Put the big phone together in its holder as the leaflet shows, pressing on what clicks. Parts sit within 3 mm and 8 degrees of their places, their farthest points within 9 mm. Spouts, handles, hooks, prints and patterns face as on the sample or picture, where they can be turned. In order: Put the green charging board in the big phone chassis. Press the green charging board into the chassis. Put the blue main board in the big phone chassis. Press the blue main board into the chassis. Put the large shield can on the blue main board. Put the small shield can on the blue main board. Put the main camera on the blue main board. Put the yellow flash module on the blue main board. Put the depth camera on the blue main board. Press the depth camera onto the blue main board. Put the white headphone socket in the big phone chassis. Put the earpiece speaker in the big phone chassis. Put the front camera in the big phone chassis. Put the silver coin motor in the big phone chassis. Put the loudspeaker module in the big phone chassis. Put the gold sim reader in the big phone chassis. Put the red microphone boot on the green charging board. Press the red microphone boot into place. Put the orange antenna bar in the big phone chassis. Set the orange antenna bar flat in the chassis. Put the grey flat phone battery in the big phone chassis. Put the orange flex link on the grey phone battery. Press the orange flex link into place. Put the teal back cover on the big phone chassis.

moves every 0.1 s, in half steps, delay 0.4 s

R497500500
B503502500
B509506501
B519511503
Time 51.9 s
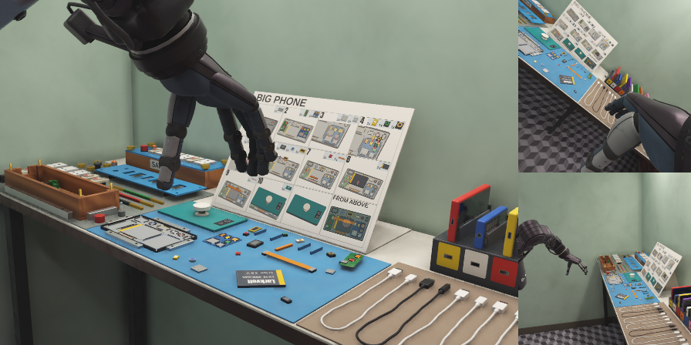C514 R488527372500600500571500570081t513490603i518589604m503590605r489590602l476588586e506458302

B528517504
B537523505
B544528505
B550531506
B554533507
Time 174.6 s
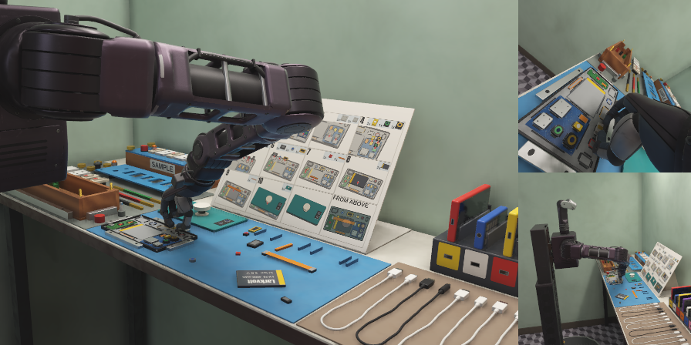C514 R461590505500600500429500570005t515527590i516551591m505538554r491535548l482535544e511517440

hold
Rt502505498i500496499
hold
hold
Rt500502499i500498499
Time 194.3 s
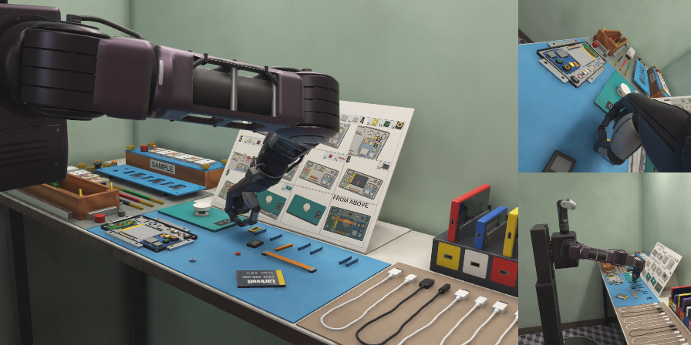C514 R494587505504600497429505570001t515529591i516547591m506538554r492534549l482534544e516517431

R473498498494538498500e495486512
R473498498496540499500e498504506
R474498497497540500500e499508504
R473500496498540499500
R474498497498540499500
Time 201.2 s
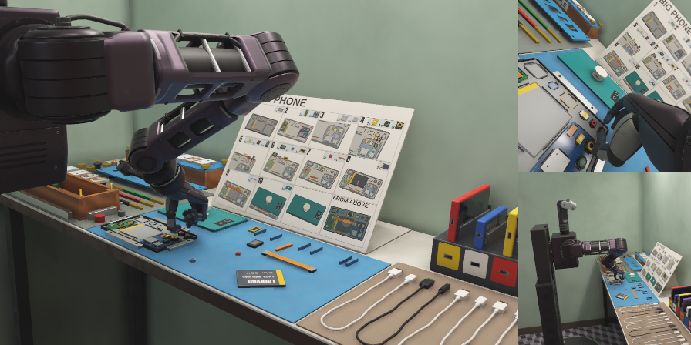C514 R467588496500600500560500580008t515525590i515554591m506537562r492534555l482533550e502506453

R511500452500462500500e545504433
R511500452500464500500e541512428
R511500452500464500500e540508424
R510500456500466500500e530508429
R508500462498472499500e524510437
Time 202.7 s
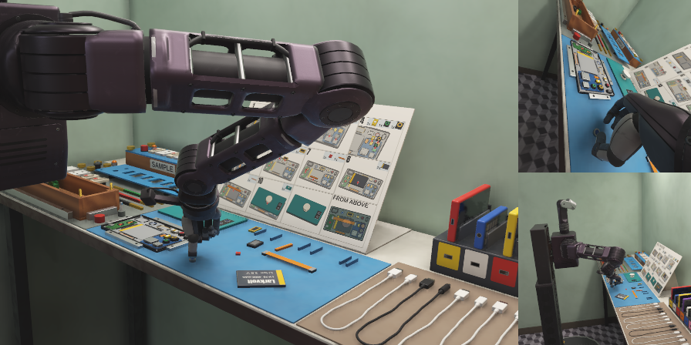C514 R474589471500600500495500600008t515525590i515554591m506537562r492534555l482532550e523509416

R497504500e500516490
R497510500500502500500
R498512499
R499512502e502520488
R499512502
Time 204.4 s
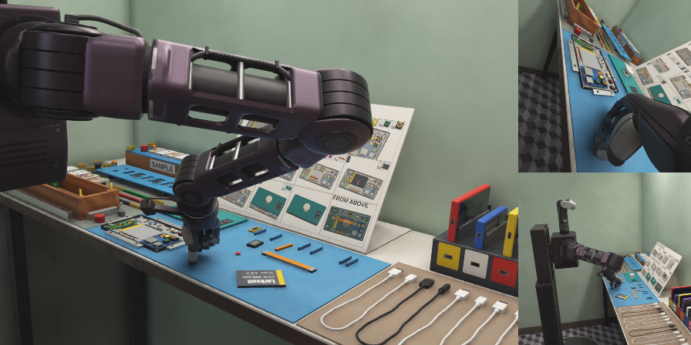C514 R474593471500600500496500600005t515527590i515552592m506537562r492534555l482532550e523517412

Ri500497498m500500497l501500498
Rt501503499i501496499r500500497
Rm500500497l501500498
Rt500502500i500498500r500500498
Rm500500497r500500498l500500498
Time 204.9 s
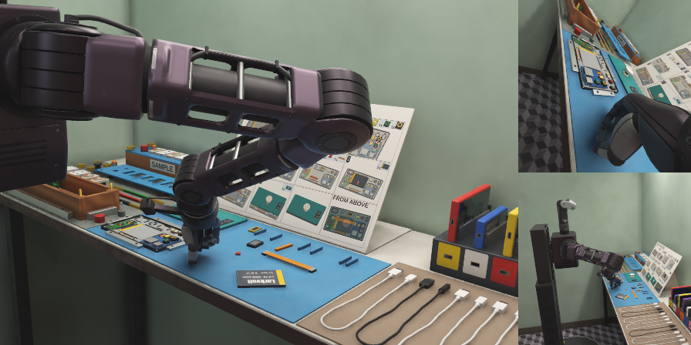C514 R473593471500600500496500600003t514528589i515548591m506537561r492534554l482533549e523517412

R497492500m500500499r500501498l500501499
R499478502
R490468515497492500500t500503499i500497499
R475470539490480500500
R462478562487470497500e475440596
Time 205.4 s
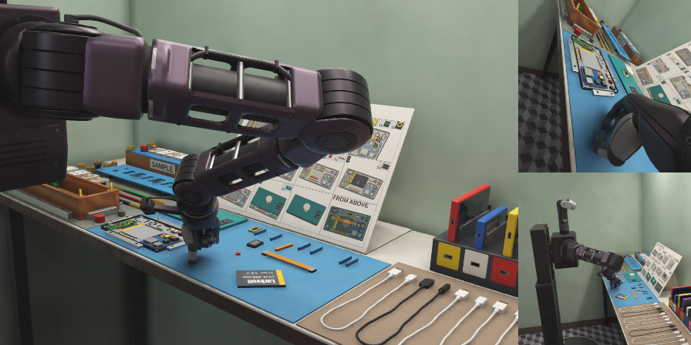C514 R473593471500600500496500600002t515527590i515548591m506537557r492534551l482533547e523517412

R456488575487464497500
R454496578490462497500
R454498578494462498500
R451498579497462500500e440468585
R451498579502460501500t501504499i501496498e446488569
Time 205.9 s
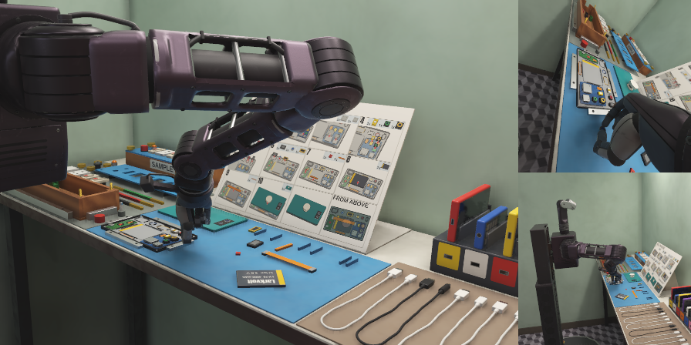C514 R468586480502600493481507598002t514528590i515548592m506537557r492535550l482533546e520508423

R452500577505460504500l500500499e449500559
R453502573508462506500t501505498i501495498m500500499r500500499l500501499e450506552
R458504567511466506500e460524539
R464508559511472506500m500500498r500501498l500501499e486560517
R474512541508478506500l500500499e500574503
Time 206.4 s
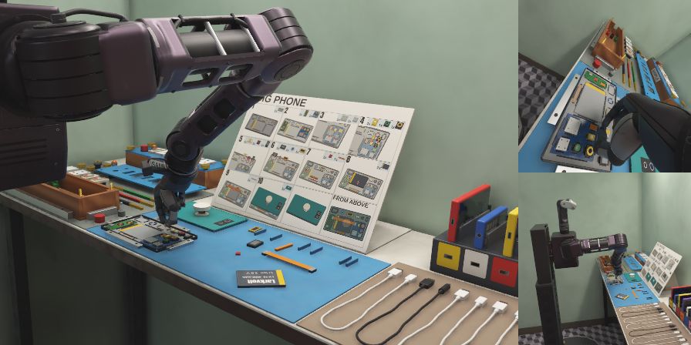C514 R456586501505599491448510585002t515528590i515548592m506537557r492535550l482534546e506498448

R487518523506484505500e500558497
R491516511503490503500
R496508505t500504498i500496498
R497508497i500497498m500500501r500500501e504520495
R498502499m500500502l500500501e508516491
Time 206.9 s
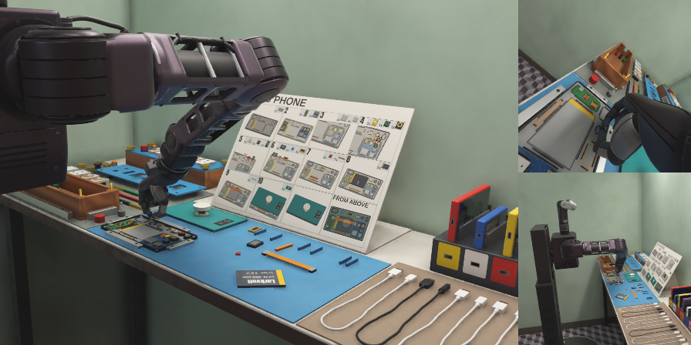C514 R447589516501600499428502569002t515528591i516547592m506537555r492536548l482534544e498508456

R498502499502500501500r500499502
hold
hold
hold
hold
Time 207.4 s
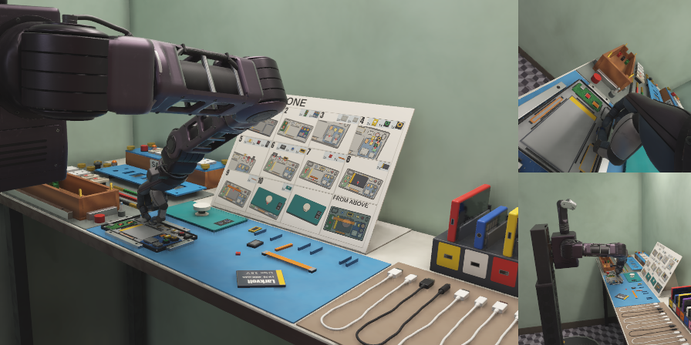C514 R447591516500600500426500567002t515528591i515548592m506537556r492536549l482534545e498515455

hold
R498498499
hold
hold
R498500499
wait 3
R499502502
R499504502
R499504502
R498504499
hold
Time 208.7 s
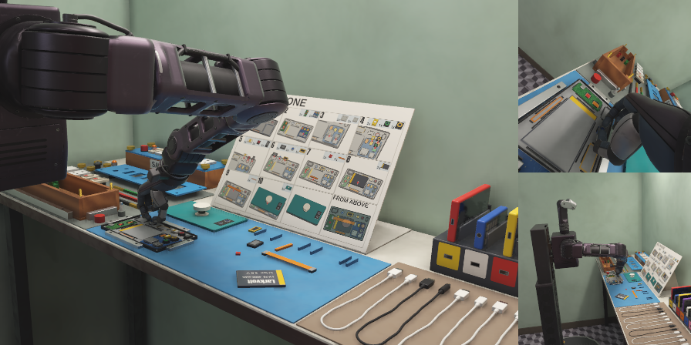C514 R447591516500600500426500567002t515528591i515548592m506537556r492535550l482534545e499515454

R498502499
hold
hold
Rt500502499i500498499
Rt500500501i500499500
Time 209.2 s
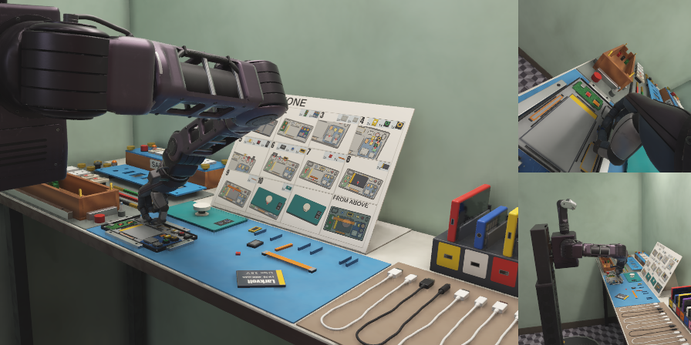C514 R447592517500600500426500567002t515528590i515548592m506537556r492535550l482534545e499516454

Rt500498500i500502500
Rt500497500i500503500
hold
Rt500499500i499503500
R497498500t500501500i499503500m500500501r500500501l500500501
R497494500m500500503r500500502
R498492499i500501500m500500504r500500503l500500501
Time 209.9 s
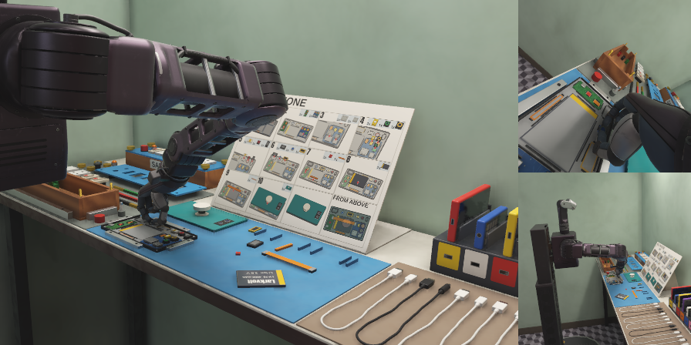C514 R447592517500600500426500567005t515526590i515549591m506537556r492535550l482534545e499516454

R498494499m499500504l500500501
R498496499l500500501
R497496500r500500502l500500501
Rm500500501r500499502l501499503
hold
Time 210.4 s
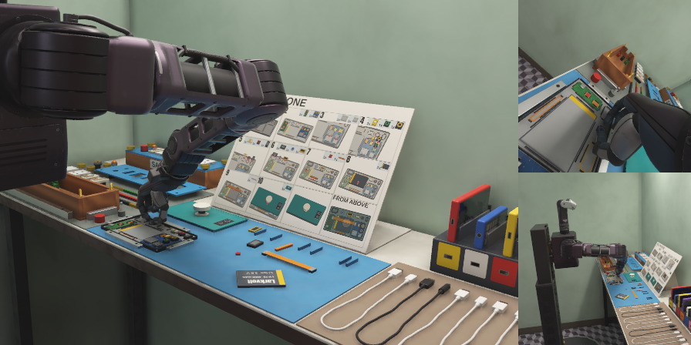C514 R447591517500600500426500567006t515526590i515553592m506537560r492535553l481534546e499516454

Rl501499502
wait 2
R507490495t499495500i499505500
R520482488
R549480475500498500500t500495500
R576486464498496499500t500498500
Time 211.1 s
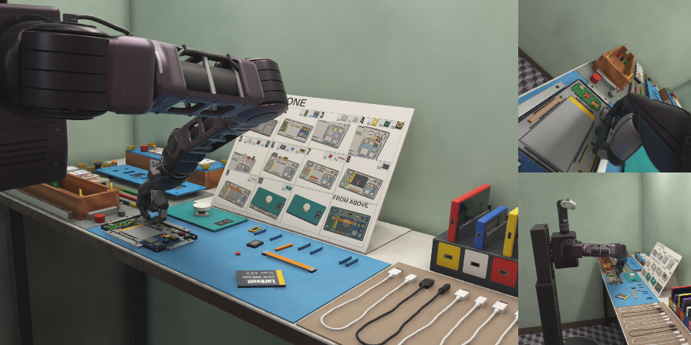C514 R447590517500600500426500567006t515526590i515553592m505537562r492534555l482533550e499515454

R592494457500494500500
R598498454500494500500e553512427
R600500451500494500500e546510429
R600498451498494499500
R599500452498494499500
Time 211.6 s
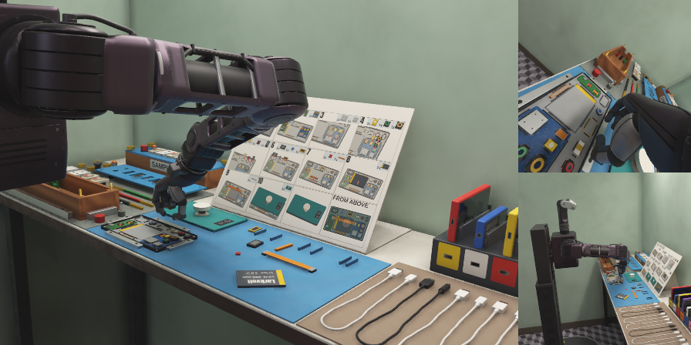C514 R459587511500600500424500565014t514521590i514558592m505537562r492534555l482533550e506514447

R598500454500494500500
R586500459500494500500
R572500466498494499500e512502463
R549504478e507500479
R530508486e503504487
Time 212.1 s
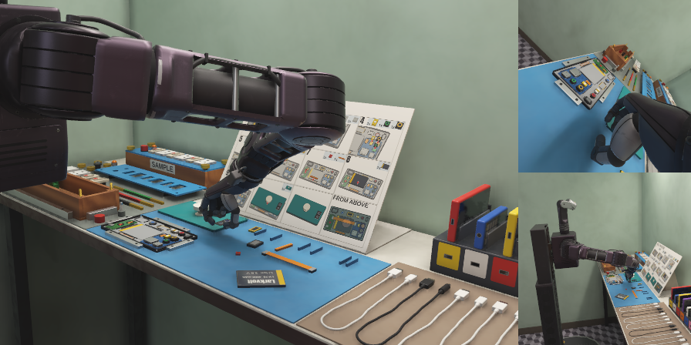C514 R486587498500600500421500561014t514521590i514558592m505537562r492534555l482533550e518518428

R511508493e501504493
R503504497500500500500
R499502502
hold
R497500500
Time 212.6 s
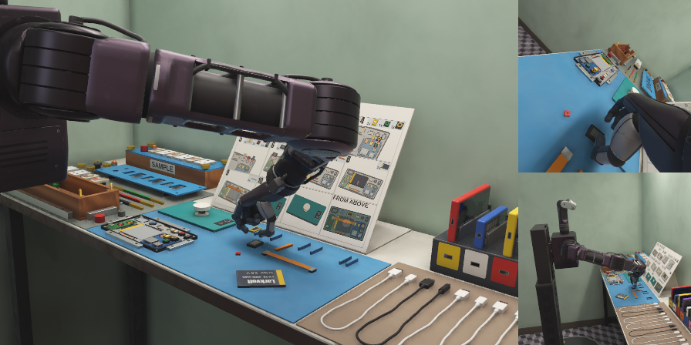C514 R501588491500600500419500559014t514521590i514558592m505537562r492534555l482533550e520520419

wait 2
R497504500
R497510500
R496512502
R497512500
R497510500
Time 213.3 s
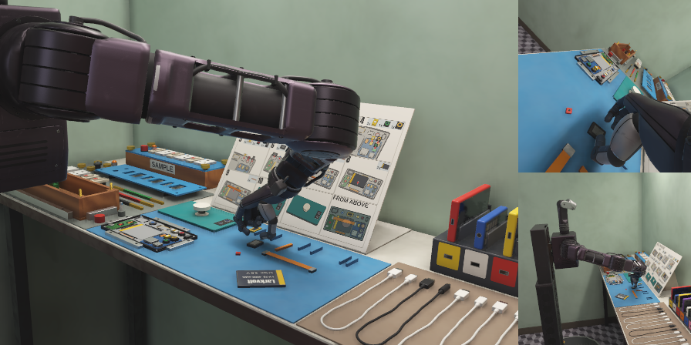C514 R501589491500600500419500559014t514521590i514558592m505537562r492534555l482533550e520521419

R497508500
R497504500
R497502500
hold
hold
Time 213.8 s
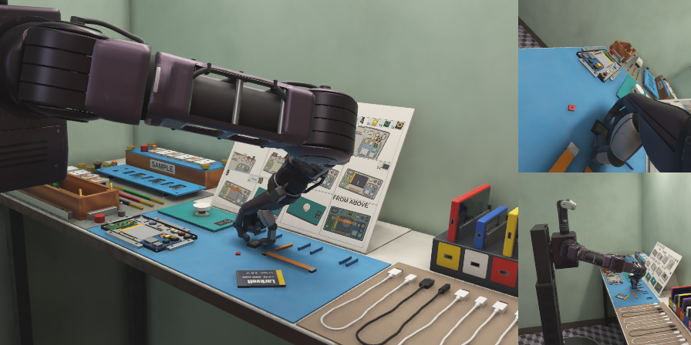C514 R501592492500600500419500559014t514521590i514558592m505537562r492534555l482533550e520523419

hold
Rt501505500i501495500
hold
Ri501495500
Rt500501500i500497500
Rt500500499i500497499
Rt500502498i500496497m500500497r500500498l500500498
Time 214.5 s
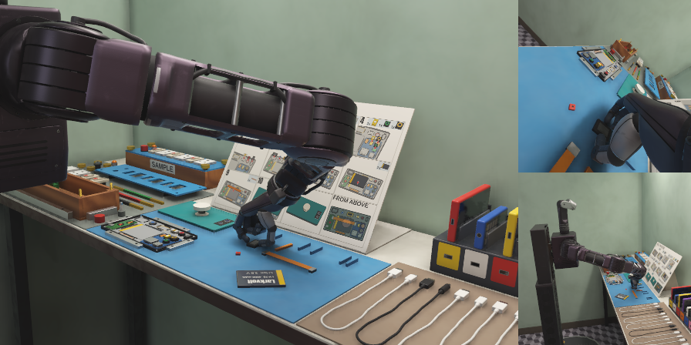C514 R501593492500600500419500559010t514523591i515556592m505537562r492534555l482533550e520523420

hold
Rt501504499i501496499r500500497
Rm500500497l500500498
Rt500504499r500500498
Rm500500497r500500498l500500498
R498494499
R498478499m500500498r500500498l500501498
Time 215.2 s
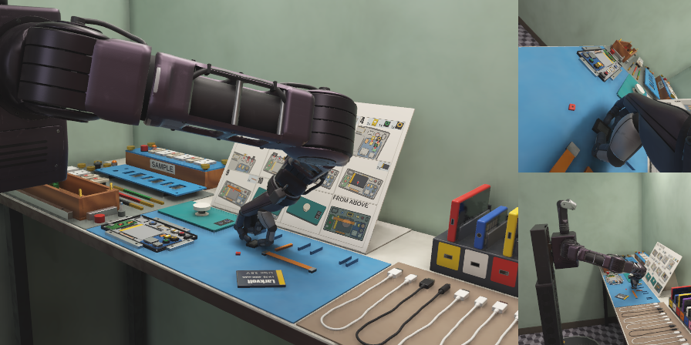C514 R501592492500600500419500559008t515524590i515553591m505537559r492534553l482533548e520523420

R491468505498508496500
R473470514497522495500t500505498i500495498r500501498
R458478520495532493500e502460517
R452486523494536495500e497450529
R450492523494538495500e491450539
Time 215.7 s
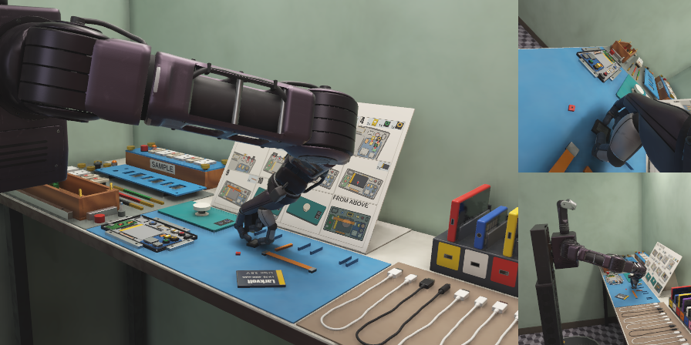C514 R501591491500600500419500559008t514524591i515552592m505537555r492533550l482533545e520522419

R448496525494540495500t501505498m500501499r499501499
R448498525494540495500
R448498525493540496500e478476549
R448498525494540498500e481500539
R448498525496540499500
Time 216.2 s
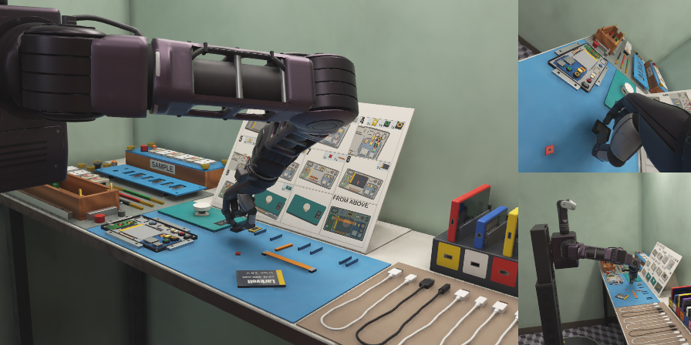C514 R492586496504600495438507578008t514524591i515552592m505537555r492534549l482534544e520511424

R449498528498540499500
R447498526498542499500
R447498526500542500500
R447498526502540501500
R447500524503540500500
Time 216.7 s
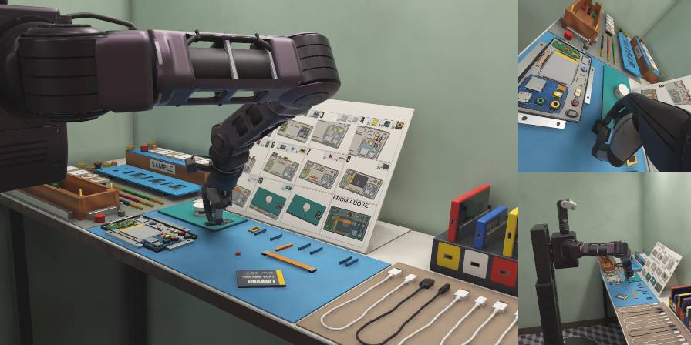C514 R479586503504599487468513594008t515524591i515552592m505538554r491535548l482534544e514506436

R448500522503540500500
R447500524504540498500e460516542
R448500525506540499500
R448500525507538498500
R448500522507538498500
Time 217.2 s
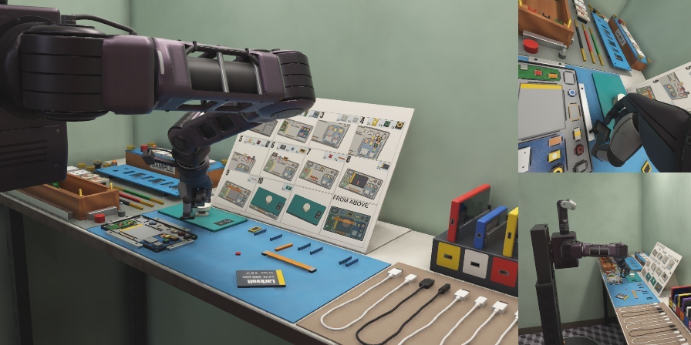C514 R465585509499599487504513599008t515524591i515552592m505538554r491535548l482534544e507512446

R448502522508538496500
R450504523509538495500e438538534
R452506520507536495500e434520536
R459510515507530495500e434490539
R471512513507524495500e445478532
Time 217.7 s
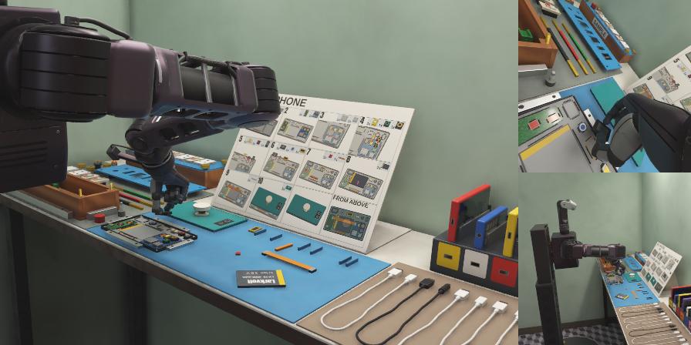C514 R452586516497600492539509592008t515524591i515552592m505538554r491535548l482534544e495518457

R484514507504516495500e459490521
R492512504501510498500e475498511
R497510500
R498506499
hold
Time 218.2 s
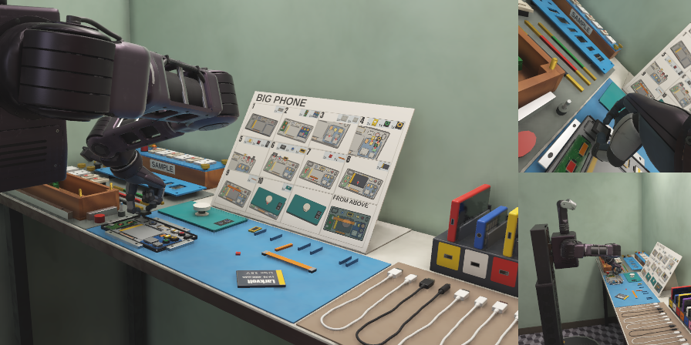C514 R441588521499600499564501577008t515524591i515552592m505538554r491535548l482534544e479520466

R498500499
hold
hold
hold
R500500500500496500500
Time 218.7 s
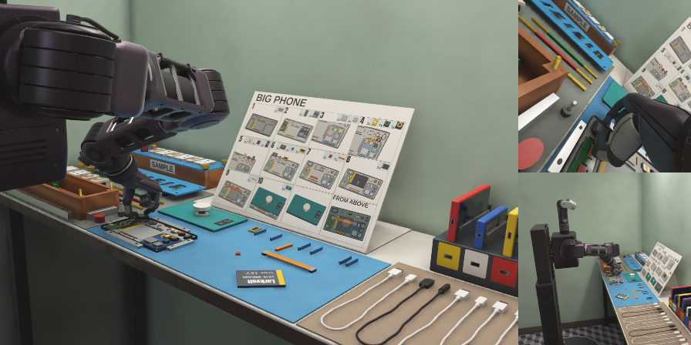C514 R440590522500600500568500574008t515524591i515552592m505538554r491535548l482534544e476520468

R502502501500494500500e507510495
R502504501e508512494
R501506498e504514495
hold
R498502499
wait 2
Rt500504498i501496498
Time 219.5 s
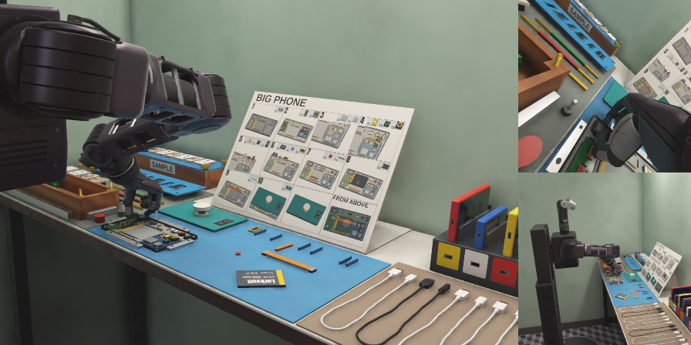C514 R441591522500600500566500575008t515524591i515552592m505538554r491535548l482534544e477522467

Rt500501500i500499500
Rt500499500i500501500
Rt500497500i500503500
hold
Rt500499500
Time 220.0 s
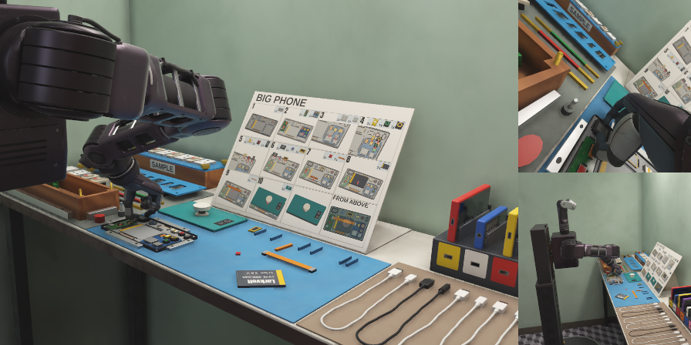C514 R441591522500600500566500575008t515524591i515552592m505538554r491535548l482534544e477523467

hold
R500498500i499501500
R500496500
R498494499i499502500m500500501r500500501l500500501
R498494499i500501500m500499504l500499502
R498494499m500499506r500499505l501498503
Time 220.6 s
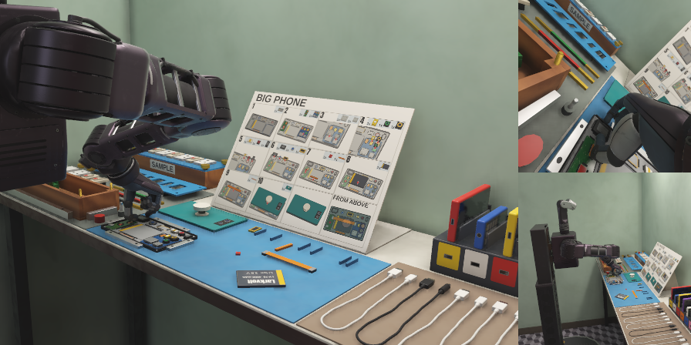C514 R441591522500600500566500575012t515522591i515555592m505538554r491535548l482534544e477523467

Rm500499506
Rm500500504l501499502
Rm500500503r500500502
Rr500500502l500500501
Rl500500501
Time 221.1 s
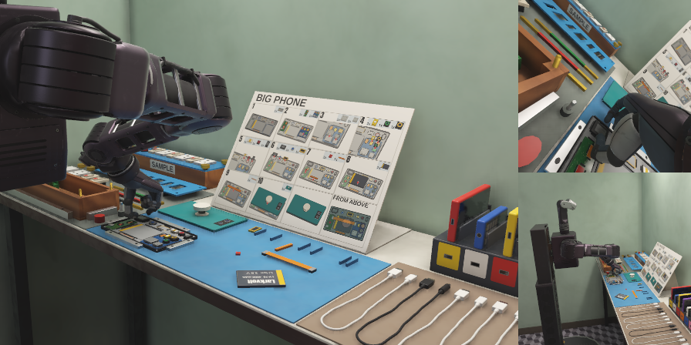C514 R441590522500600500566500575012t515522591i514557592m505537559r491534551l482533547e477522467

R500498500t499495500i499505500
R504490498r500500501l500500501
R514478496500498500500e514480499
R540470492l500501501e540474486
R567470488500496500500e563480471
R587478486500494500500e574482460
R598486482e573460459
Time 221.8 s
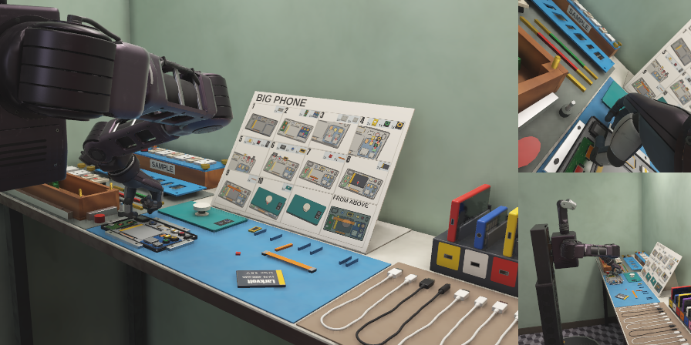C514 R441589522500600500566500575017t514519591i514560592m505537562r491534555l482532549e478522467

R601494482500496500500e568458455
R603496482500496500500e566474448
R601498482498494499500e564490441
R601500482498494499500
R599502483500496500500
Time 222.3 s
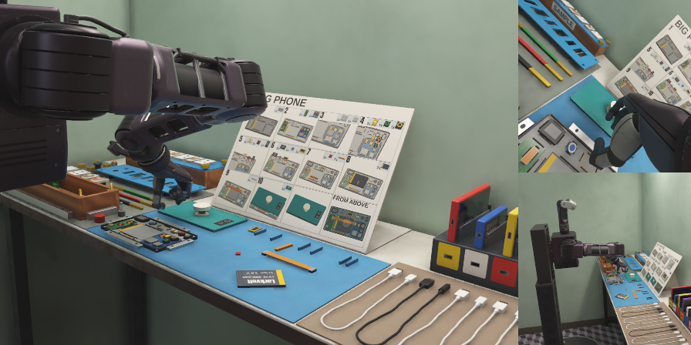C514 R459583519500600500563500578019t514517591i514562592m505537562r491534555l482533550e493515459

R596504484500496500500
R582512485500496500500
R564518488
R540522492501498498500e510508482
R519522495
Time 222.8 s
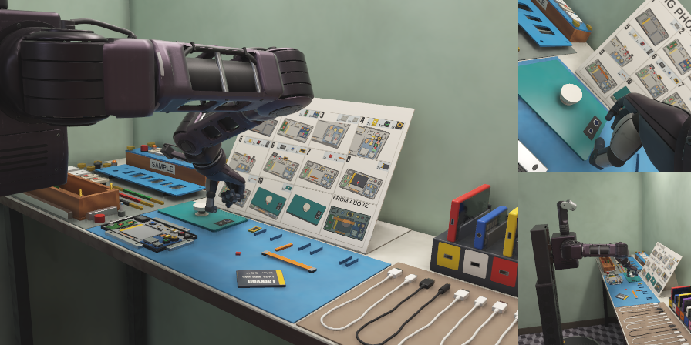C514 R486583514500600500559500581019t514517591i514562592m505537562r491534555l482533550e509511445

R506516499
R500510500
R497502500
hold
hold
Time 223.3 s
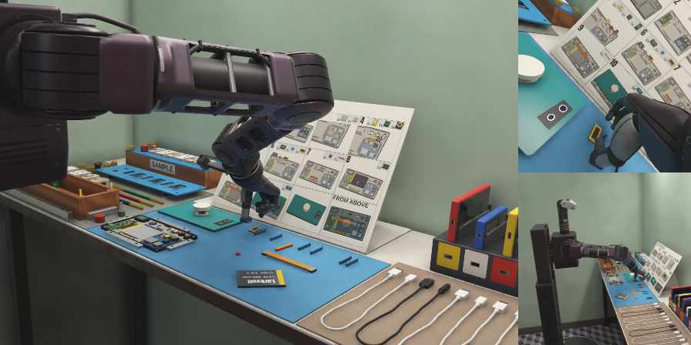C514 R501588512500600500557500582019t514517591i514562592m505537562r491534555l482533550e513512437

hold
R497500500
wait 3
R497502500
R497508500
R497512500
R497512500
R497510500
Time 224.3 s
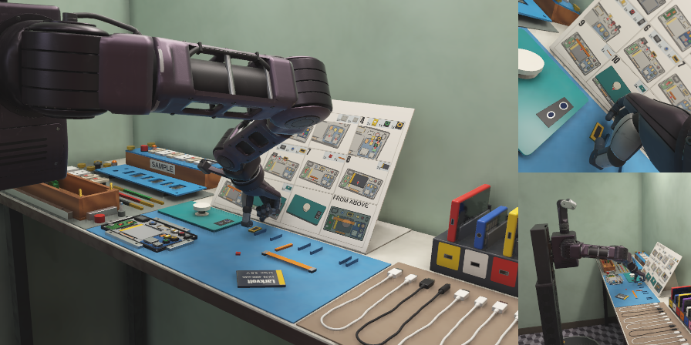C514 R502589512500600500557500582019t514517591i514562592m505537562r491534555l482533550e513514437

R497508500
hold
R497502500
hold
hold
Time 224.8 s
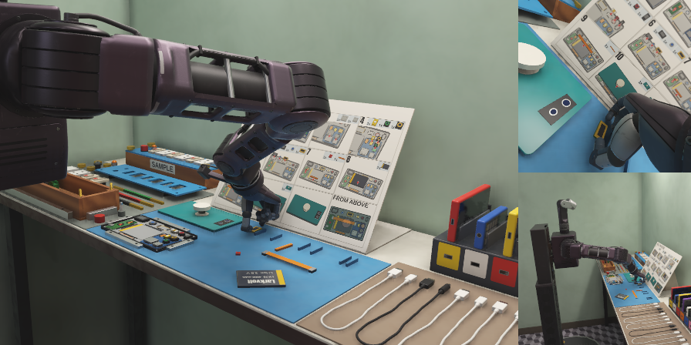C514 R502592512500600500557500582019t514517591i514562592m505537562r491534555l482533550e513516438

Rt501505500i501495500
hold
Ri501495500
Rt500501500i500497500
Rt500500499i500498499m500500499
Rt500502498i501496498m500500497r500500497l501500498
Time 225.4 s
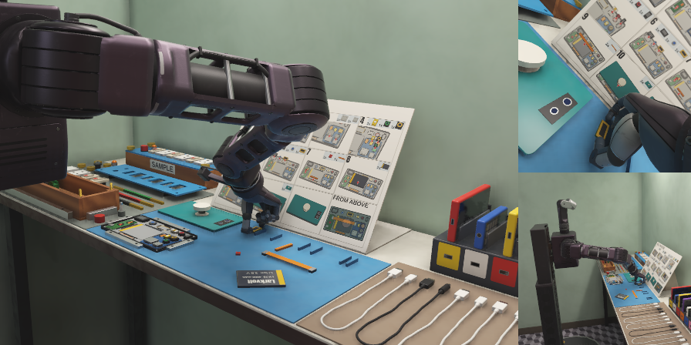C514 R502593512500600500557500582016t514519591i514559592m505537562r491534555l482533550e513516438

hold
Rt500504499i500496499m500500497
Ri500495499m500500497r500500498l500500498
Rr500500498
Rm500500497r500500498l500500498
R498498499
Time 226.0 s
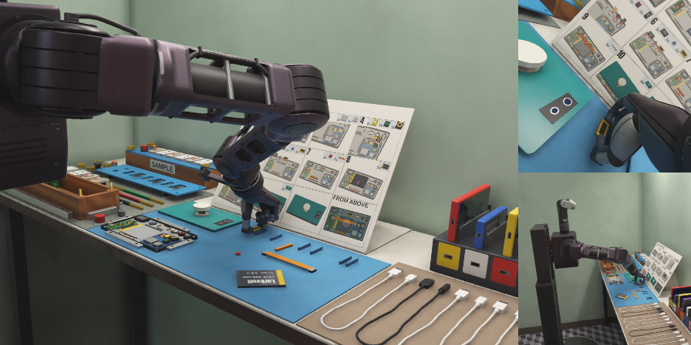C514 R501593512500600500557500582014t514521590i515557591m505537560r492534553l482533548e513516438

R498486499m500500498r500501498l500501498
R496474499497496500500
R486470501496486502500
R473474501493474505500
R463482501492468504500m500501499r500501499l500501499e498472509
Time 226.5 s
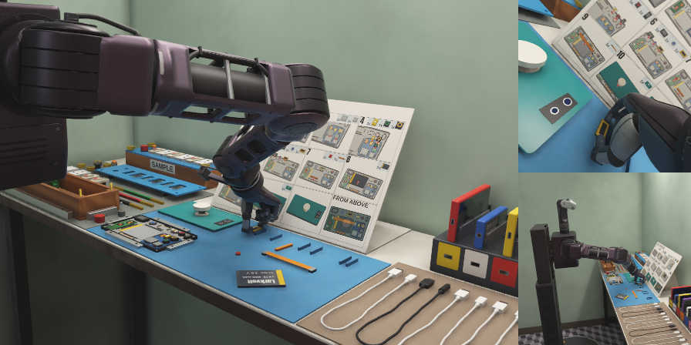C514 R501592512500600500557500582013t514521591i514557592m505537556r492534551l482533546e513516438

R459488500492466504500e494470513
R456492500492464504500e494476511
R456494500490462502500
R454498499492462501500
R454498499493464502500
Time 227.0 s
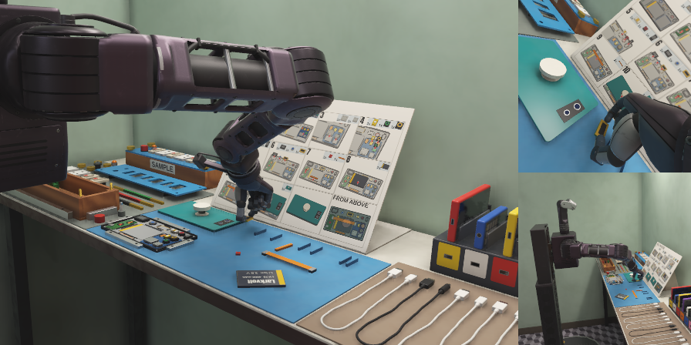C514 R496587511498600495541505591014t514521591i514557592m505537554r492535549l482535544e513510438

R454498499496464502500
R454498499497462500500
R452498499497462500500
R452498499497462500500
R453500497500464500500
